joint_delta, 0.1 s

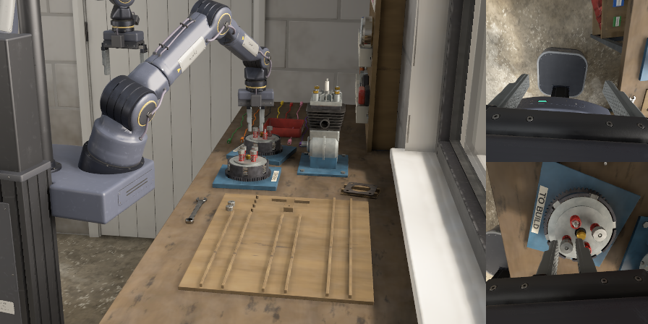R joints 10 52 -8 62 -15 63 -28, 598 -354 97, 0 0 -100, 34 -94 0, 25. L joints -46 28 -6 93 -13 74 46, 377 -20 291, 0 0 -100, 0 -100 0, 110. Torso joints 531. Base. Camera -1390 -1011 668, 90 31 -31, 33 -94 0

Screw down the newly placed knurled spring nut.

R499501500499500501500475 B500500500
